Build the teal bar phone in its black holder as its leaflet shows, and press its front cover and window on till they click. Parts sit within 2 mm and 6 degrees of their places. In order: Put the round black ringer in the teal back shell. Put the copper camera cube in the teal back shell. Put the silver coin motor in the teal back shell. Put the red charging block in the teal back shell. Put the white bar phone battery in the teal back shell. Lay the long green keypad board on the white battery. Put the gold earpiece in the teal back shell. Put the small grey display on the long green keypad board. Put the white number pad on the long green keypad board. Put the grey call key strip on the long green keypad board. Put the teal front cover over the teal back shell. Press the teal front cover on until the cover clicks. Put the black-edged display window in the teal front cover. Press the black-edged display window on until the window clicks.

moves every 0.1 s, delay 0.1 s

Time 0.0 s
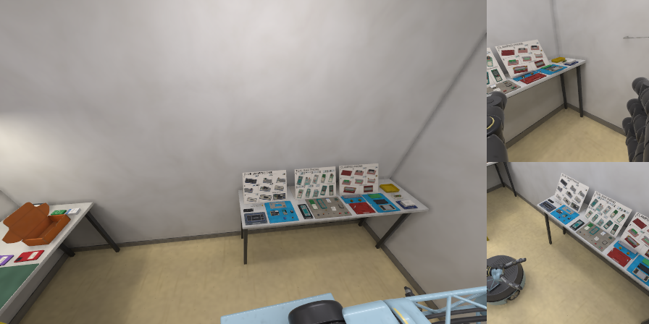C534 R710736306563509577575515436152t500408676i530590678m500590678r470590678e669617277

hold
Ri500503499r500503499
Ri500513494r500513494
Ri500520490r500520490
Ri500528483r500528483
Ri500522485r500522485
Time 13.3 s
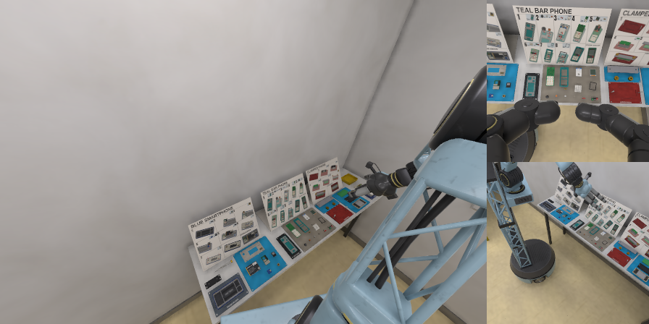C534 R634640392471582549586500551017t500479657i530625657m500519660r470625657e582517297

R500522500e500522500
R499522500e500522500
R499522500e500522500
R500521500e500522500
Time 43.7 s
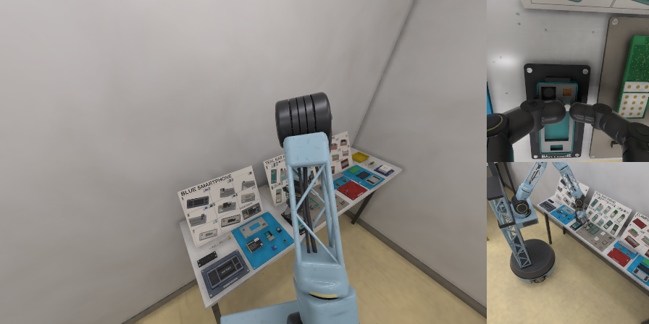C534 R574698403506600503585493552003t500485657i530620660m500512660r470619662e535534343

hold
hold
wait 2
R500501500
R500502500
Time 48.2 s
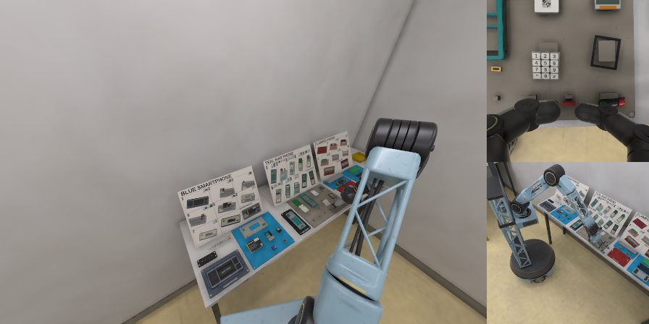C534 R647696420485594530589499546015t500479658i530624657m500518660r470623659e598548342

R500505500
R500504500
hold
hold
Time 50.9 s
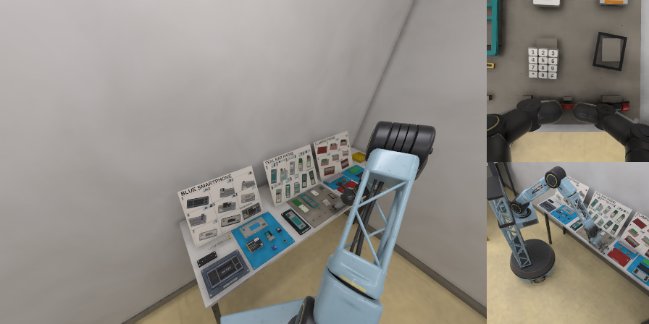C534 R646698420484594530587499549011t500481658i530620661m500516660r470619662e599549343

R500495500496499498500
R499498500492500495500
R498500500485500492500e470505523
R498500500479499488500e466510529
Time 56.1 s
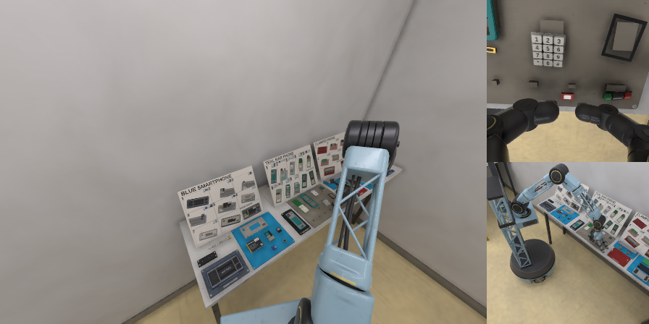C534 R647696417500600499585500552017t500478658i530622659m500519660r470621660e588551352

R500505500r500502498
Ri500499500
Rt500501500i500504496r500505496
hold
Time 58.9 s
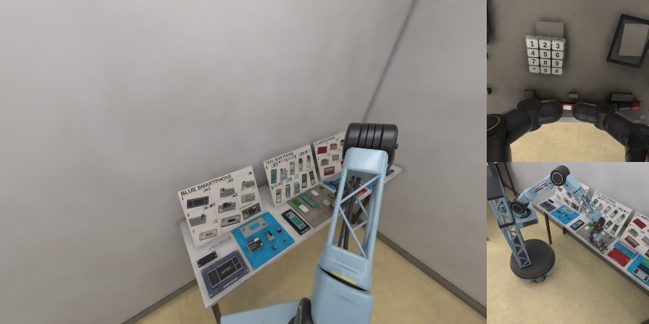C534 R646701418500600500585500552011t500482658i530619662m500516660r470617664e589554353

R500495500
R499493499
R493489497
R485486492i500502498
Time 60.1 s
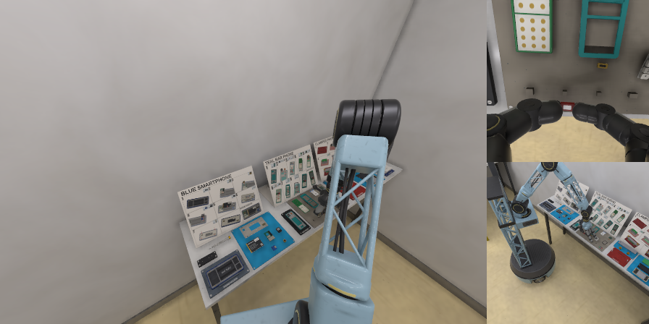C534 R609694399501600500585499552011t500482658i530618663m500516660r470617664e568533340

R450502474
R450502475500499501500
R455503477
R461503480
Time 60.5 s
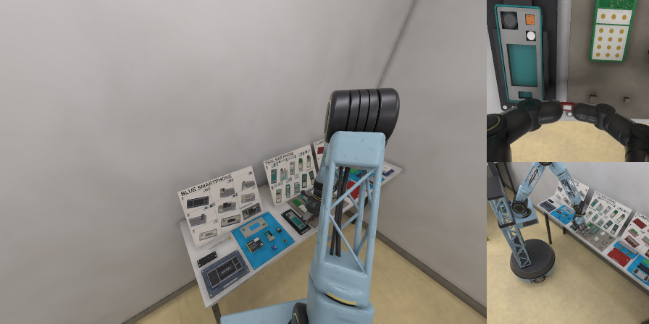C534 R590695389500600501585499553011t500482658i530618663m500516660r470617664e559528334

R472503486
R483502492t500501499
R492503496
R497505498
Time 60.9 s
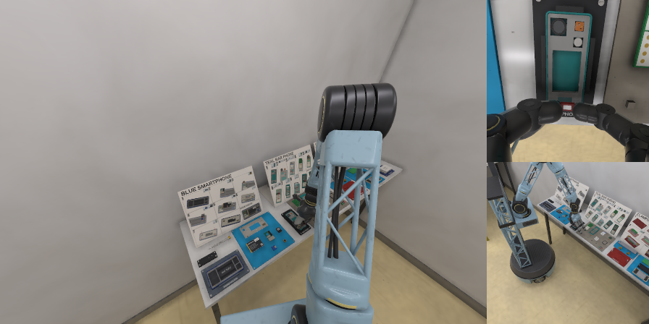C534 R581696385500600500585500553011t500482658i530618663m500516660r470617664e555526332

R500505500
R501504501499500500500
R500503500
hold
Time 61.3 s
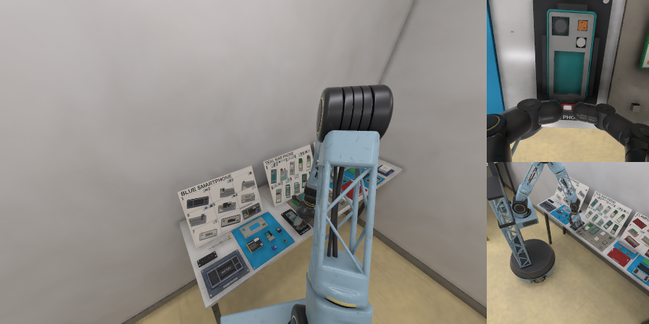C534 R581698385500600499585500553011t500482658i530618663m500516660r470617664e555527334

R500501500
hold
hold
hold
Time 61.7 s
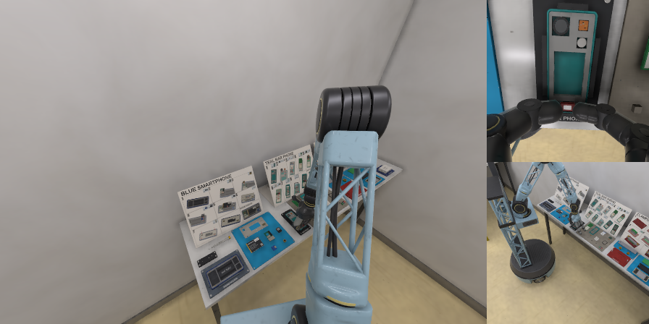C534 R581698385500600499585500553011t500482658i530618663m500516660r470617664e555528334

hold
R500501500
R500502499
R500503499
R500503500
hold
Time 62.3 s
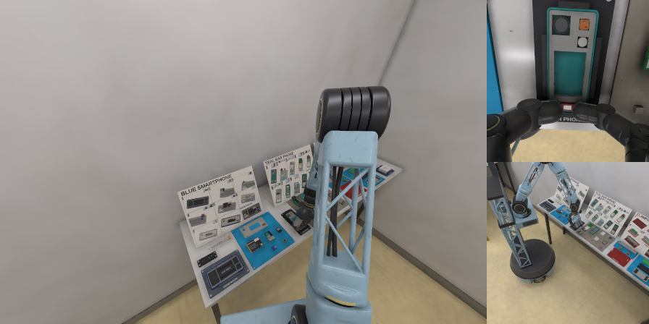C534 R581699385500600499585500553011t500482658i530618663m500516660r470617664e556528335

hold
Ri500503497r500505496
Rt500501500i500501499m500499500r500502499
Rt500499500i500501500m500501500r500499500
Rr500498501
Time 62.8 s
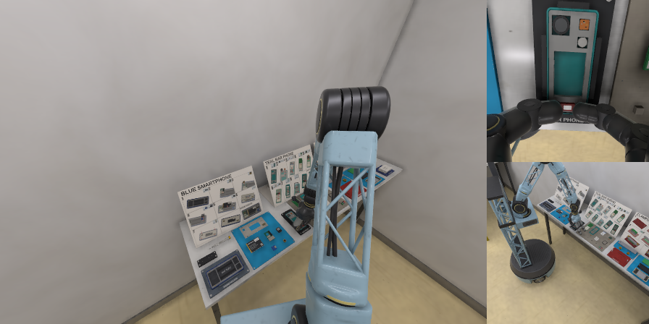C534 R581699385500600499585500553011t500482658i530616664m500516660r470618663e556528335

Rt500498500m500502500r500498502
Ri500501500r500498502
Rt500496500i500498502m500504500r500497503
Rt500495501i500499501m500505501r500499501
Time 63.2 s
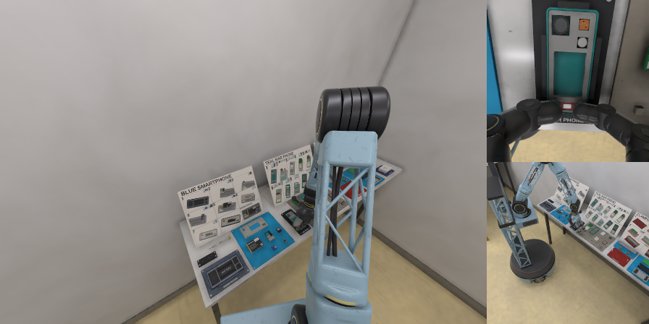C534 R581699385500600499585500553012t500481657i530619662m500516660r470616665e556528335

Ri500500499r500502499
Rt500496501i500501499m500504501
hold
Rm500503501
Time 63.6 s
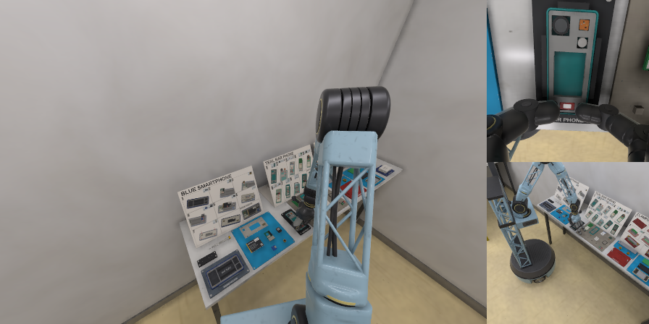C534 R581699385500600499585500553019t500478657i530615666m500520659r470615665e556528335

hold
Rt500498502m500503502
hold
hold
Rm500502502
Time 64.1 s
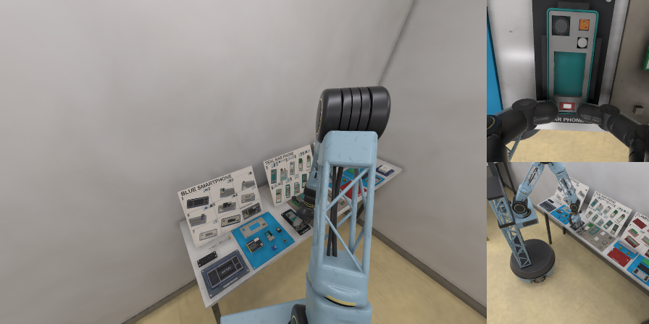C534 R581699385500600499585500553020t500477658i530615666m500520660r470615665e556528335

hold
Rt500499502
R500501500
R500498500t500500501
R501495500t500498501i500504497m500504501r500502498
R503492505t500494500i500507494m500507500r500506495
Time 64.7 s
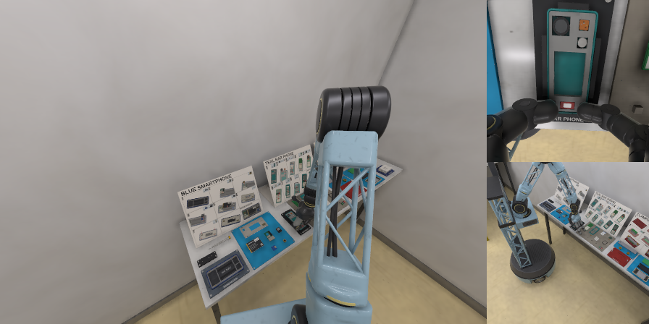C534 R581698385500600499585500553022t500477659i530615666m500522661r470615665e555528335

R507491512i500506495m500505499
R515492525t500496499i500505495r500509492
R522495536i500505496m500500499r500505496
R526497542r500505496
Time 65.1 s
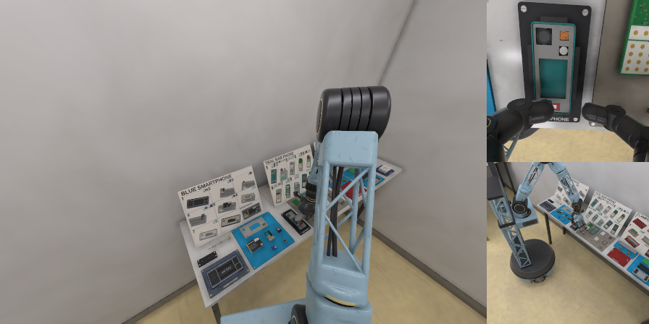C534 R587695394500600499585500553032t500471658i530618663m500527660r470619662e557529337

R527498543500501500500i500508493r500505496
R527497543i500505496r500504496
R527498543i500503497
R526499543r500503497
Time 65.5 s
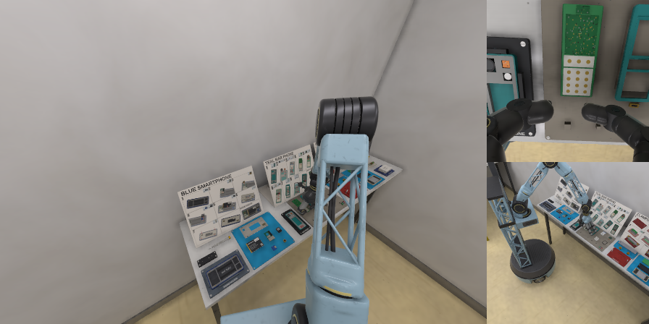C534 R598694412500600499586501552032t500471658i530624658m500526660r470621660e561537346

R526500543r500503497
R526500543501501500500e516522520
R527501542
R527502542
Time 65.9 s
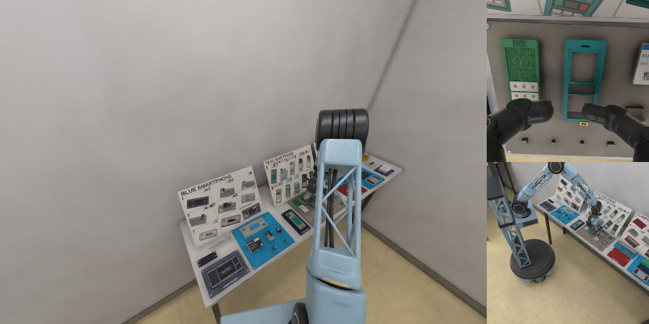C534 R608694429499600499586501551032t500471658i530625657m500526660r470621661e567547355

R526503542501501499500r500503497
R523502539
R521501534
R516500525r500503497
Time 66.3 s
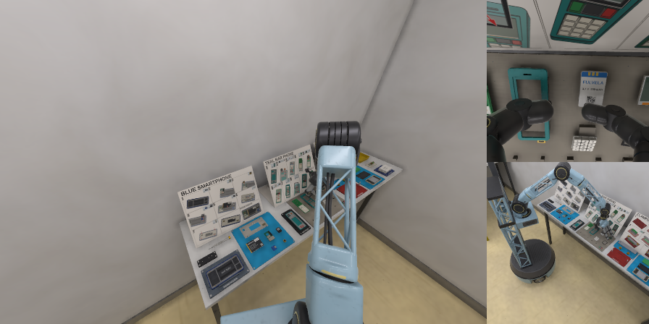C534 R618695445500600499586501550032t500471658i530625657m500526660r470619662e572558363

R510500516
R504502508r500503497
R501504502r500503497
R500505500r500503497
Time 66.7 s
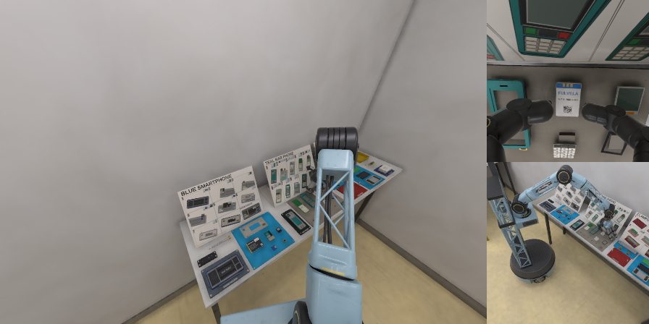C534 R621696450500600499586500550032t500471658i530625657m500526660r470617663e574562366

R500504500r500503497
Rr500504496
hold
Rr500506495
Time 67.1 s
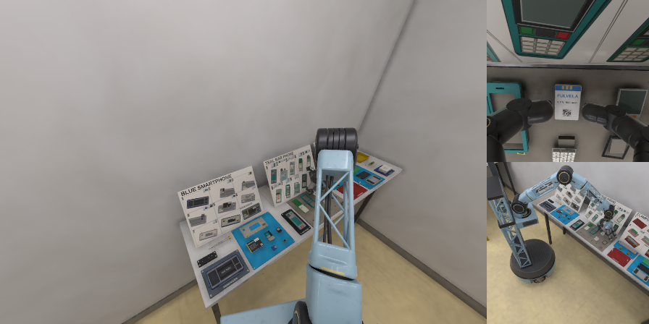C534 R621697450500600500586500550032t500471658i530625657m500526660r470615665e574562366

hold
hold
R500502500r500505496
R500505499r500505496
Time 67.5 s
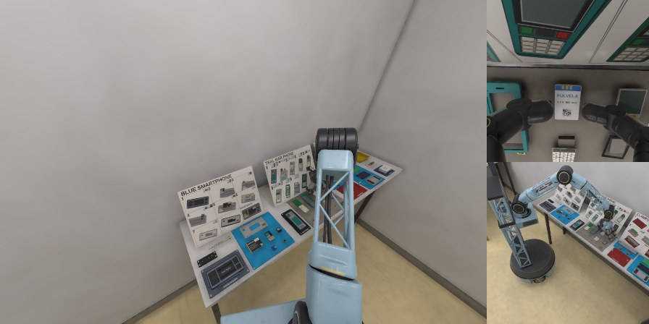C534 R621697450500600500586500550032t500471658i530625657m500526660r470618663e574562366

R500506499r500505496
R500505500r500504496
Rr500503497
R500501500
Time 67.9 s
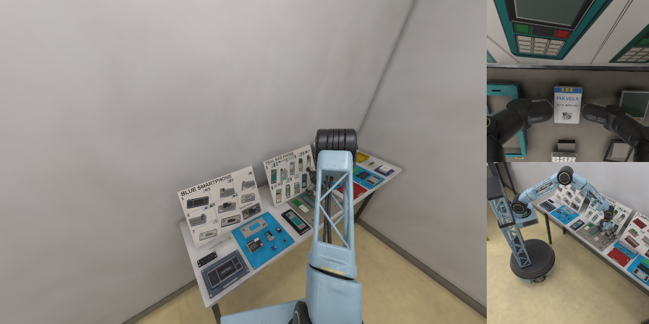C534 R621699450500600500586500550032t500471658i530625657m500526660r470623658e574563367

Rt500502500m500498500
Rt500505500m500495500
Rm500495500
Rt500504500m500495500
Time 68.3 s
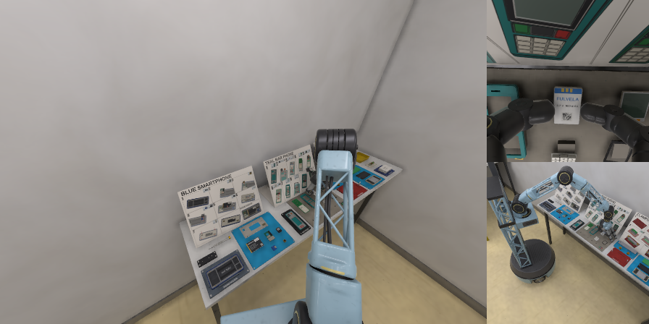C534 R621699449500600500586500550026t500474658i530625657m500523660r470624657e574563367

Rt500499500m500499499
Ri500498502r500498502
Ri500497503r500497503
Rt500500499m500498499
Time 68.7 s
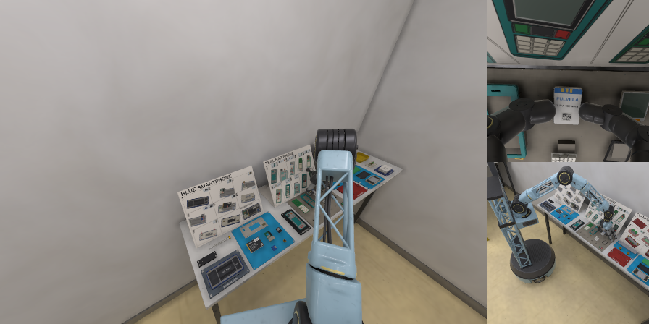C534 R621699449500600500586500550026t500473658i530624658m500523660r470623658e574563367

hold
Rr500499500
Rt500501500m500499500
hold
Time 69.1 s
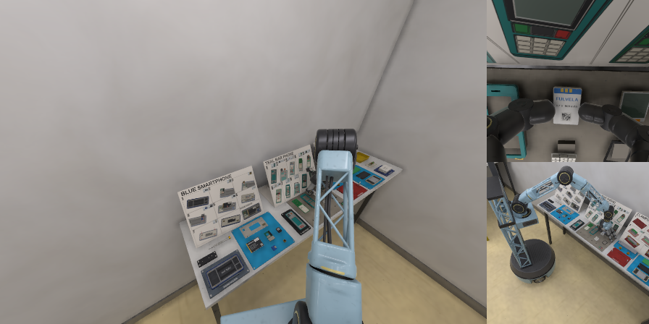C534 R621699449500600500586500550026t500473658i530622660m500522660r470621660e574563367

R500499500r500500501
R500497500
R500495500
R499493499
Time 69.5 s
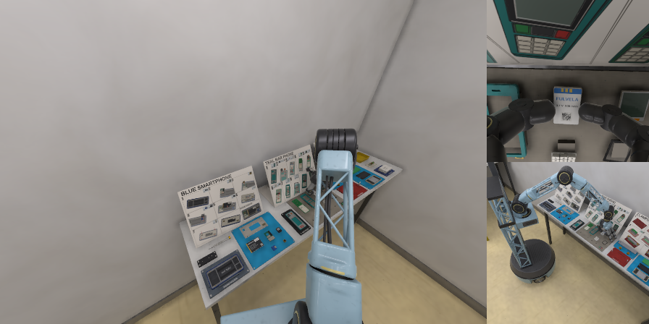C534 R621698450500600500586500550026t500473658i530622660m500523660r470621660e574563366

R495491494
R490491488
R481493476
R472495465
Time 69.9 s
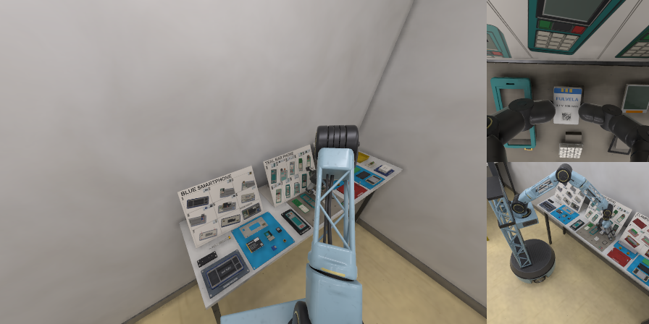C534 R617695445500600500586500550026t500473658i530622660m500523660r470620661e571557363

R466496457500499501500
R464496456
R465498457499499500500r500500499
R466499457
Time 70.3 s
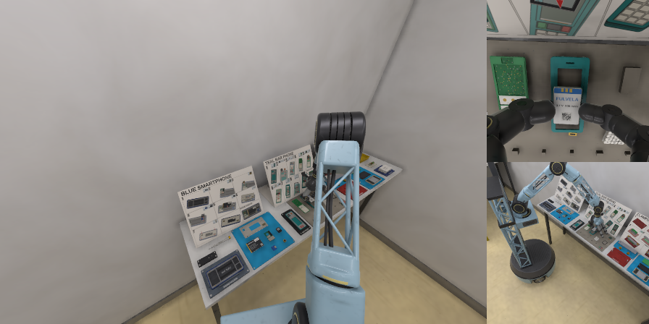C534 R603694427500600501586500551026t500473658i530622660m500523660r470620661e564544353

R465499457r500500499
R466500456499499501500r500501500
R465501457
R466502458
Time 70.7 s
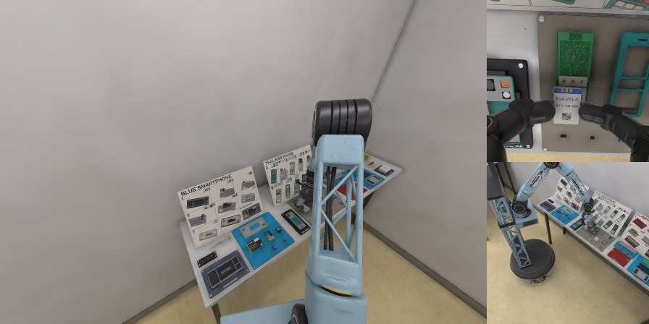C534 R589694409500600500585500552026t500473658i530622660m500523660r470622660e557534343

R468503461r500499500
R473503465r500501499
R480503475
R488503484
